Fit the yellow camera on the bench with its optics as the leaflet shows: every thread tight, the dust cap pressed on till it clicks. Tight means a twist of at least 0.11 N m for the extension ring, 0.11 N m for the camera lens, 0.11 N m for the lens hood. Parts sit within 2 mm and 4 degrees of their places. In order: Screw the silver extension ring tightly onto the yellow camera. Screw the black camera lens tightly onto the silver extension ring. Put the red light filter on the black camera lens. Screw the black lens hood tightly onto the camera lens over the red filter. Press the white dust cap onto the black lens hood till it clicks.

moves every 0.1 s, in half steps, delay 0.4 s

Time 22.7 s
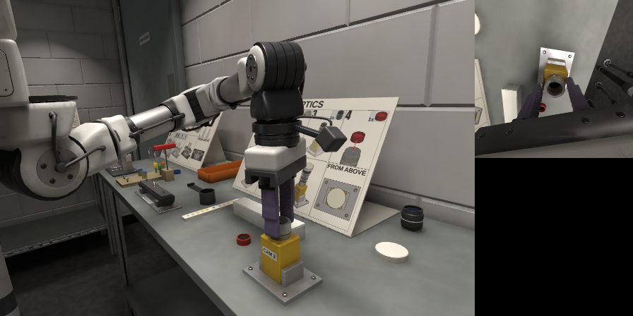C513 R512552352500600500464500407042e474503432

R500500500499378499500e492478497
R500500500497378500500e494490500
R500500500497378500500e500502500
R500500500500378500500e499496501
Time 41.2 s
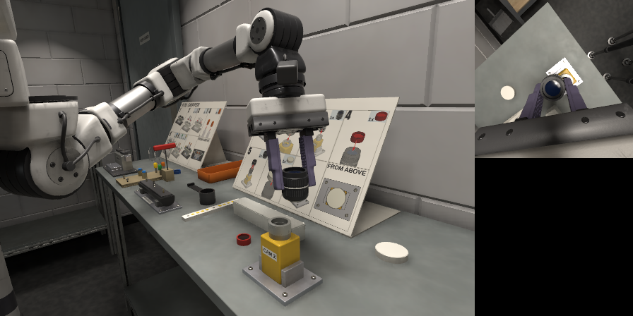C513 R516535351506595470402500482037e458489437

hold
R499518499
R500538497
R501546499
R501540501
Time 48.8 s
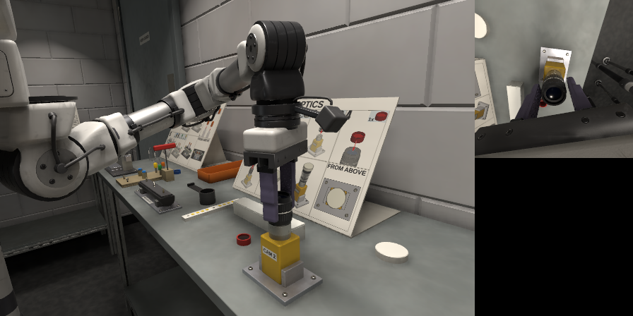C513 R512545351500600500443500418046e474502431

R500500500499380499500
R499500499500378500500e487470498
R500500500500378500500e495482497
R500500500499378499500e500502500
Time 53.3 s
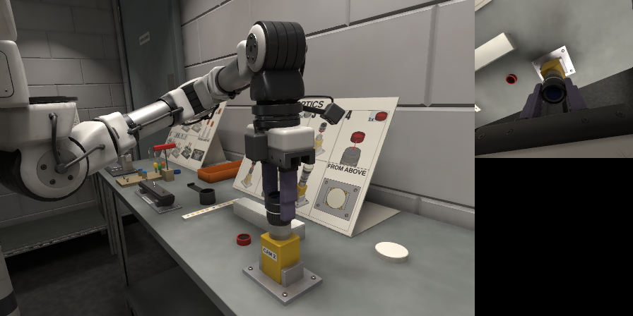C513 R512546351499600499528500404037e474502432

hold
hold
R500498500500500497515
R500498500500500497509
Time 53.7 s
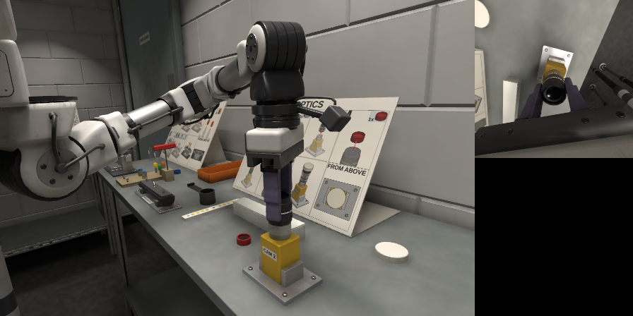C513 R512546351499600500448499414037e474501431

hold
hold
hold
hold
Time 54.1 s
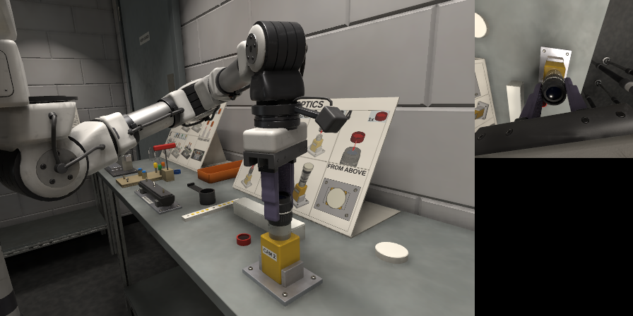C513 R512546351499600500443499418037e474502432

R500502500500492500500
R500502500500450500500
R500500500500406500500
R500498500500382500500e480448496
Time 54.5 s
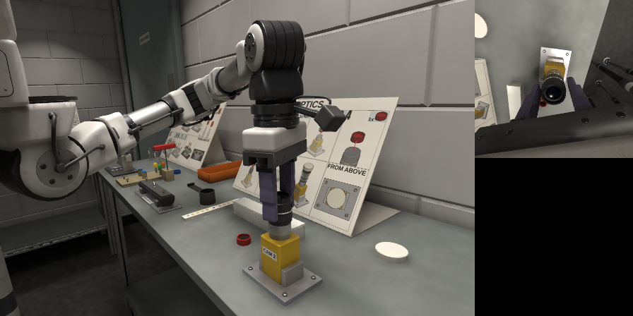C513 R512545351500600500443500418046e474502432

R500500500497378500500
R501500499497378500500e490478498
R500500500499378499500e499496499
R500500500500378500500e501502499
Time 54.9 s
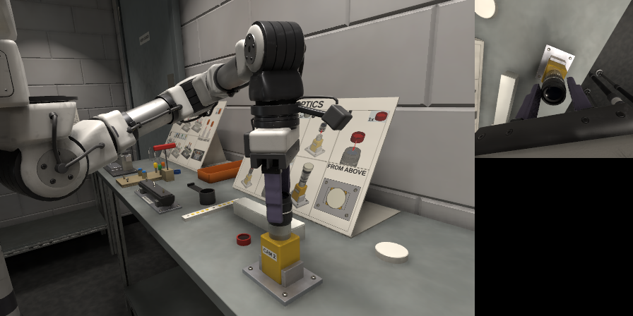C513 R512546351500600500486500401046e472495431

R500500500500378500500e497494500
R500500500499378499500e499500501
R500500500499378499500e500504503
R500500500497378500500e499500501
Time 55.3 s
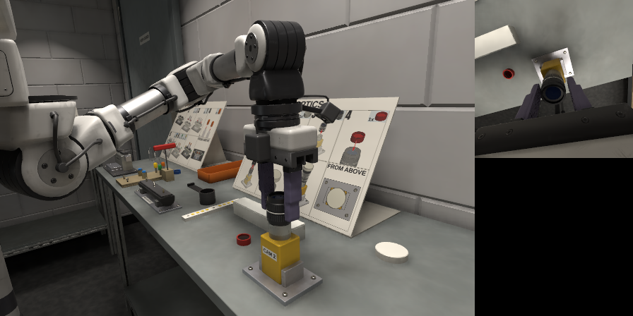C513 R512546351500600500560500420046e470492431

R500500500500378500500e503504500
R500500500500378500500e500500500
R500500500499378499500e500506503
R500500500499378499500e497492497
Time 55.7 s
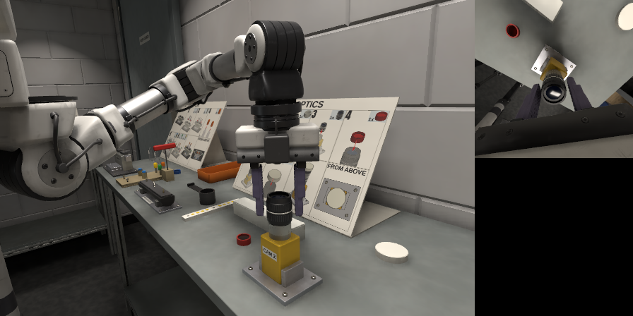C513 R512546351500600500600500497046e470492431

R500500500500378500500e500498500
R500500500500378500500e500500500
R500500500499378499500e500502500
R500500500499378499500e501506501
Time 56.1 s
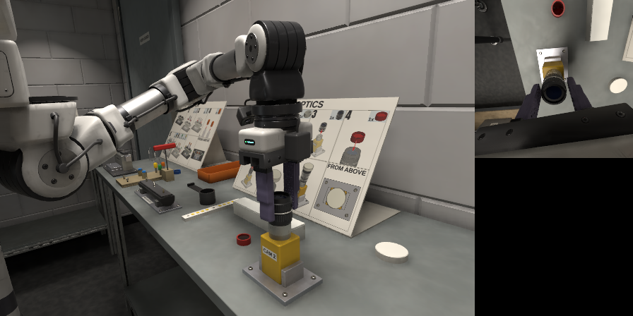C513 R512546351500600500565500576046e470492431

R500500500499386499483e500500500
R500500500500426500500
hold
hold
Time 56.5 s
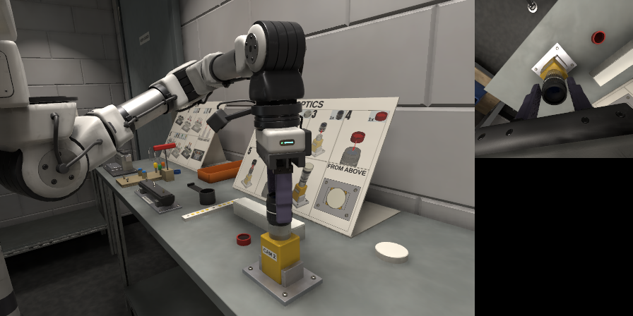C513 R512546351500600500481500598046e470492431

hold
hold
R500500500500508500491
R500500500500550500500
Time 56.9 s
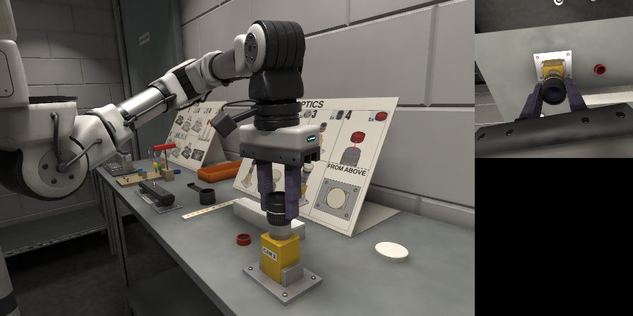C513 R512546351500600500432500573037e470491431

R500500500500594500500
R500500500501618501500e522552504
R500500500501622501500
R500500500501622501500e511524501
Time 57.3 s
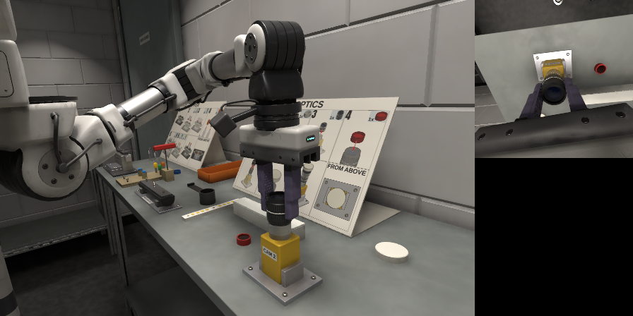C513 R512546351500600500437500578037e470491431

R500500500501622501500e506508498
R500500500503622500500e500494497
R500500500503622500500e503500497
R500500500503622500500e500492497
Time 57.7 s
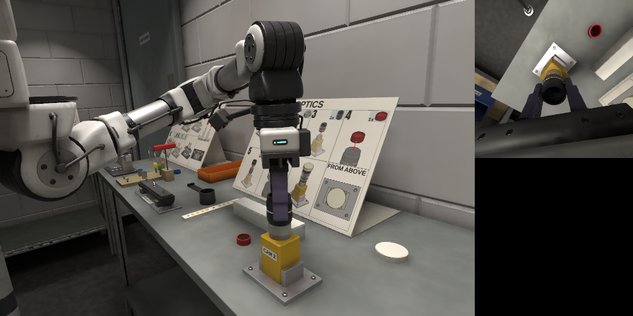C513 R512546351500600499528501596037e474501432

R500500500503622500500e503498497
R500500500503622500500e500492497
R500500500501622499500e503502497
R500500500501622499500e499492499
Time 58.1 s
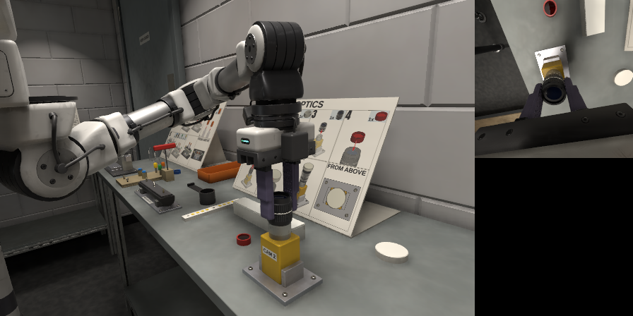C513 R512546351500600499587501549037e474502432

R500500500501622499500e502496496
R500500500501622499500e499494499
R500500500501624499500e503502497
R500500500501622499500e499494499
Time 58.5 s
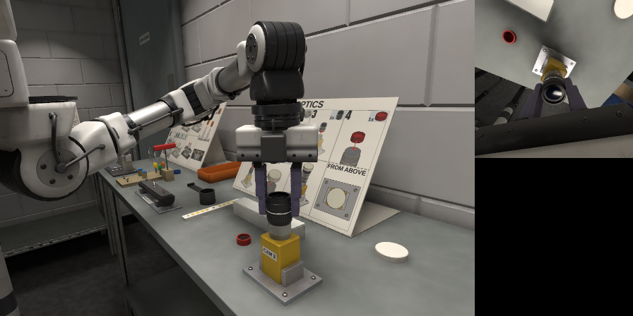C513 R512546351499600499593500462037e474502432

R500500500501622499500e501500499
R500500500500622497500e497494500
R500500500500614497515e499496499
R500500500500572497510
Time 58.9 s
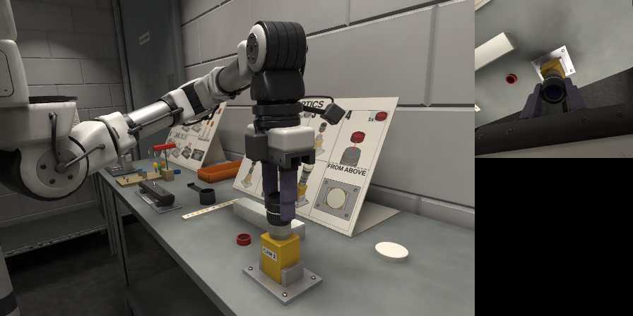C513 R512546351499600500517500401037e474501431

R500498500501528499500
hold
hold
hold
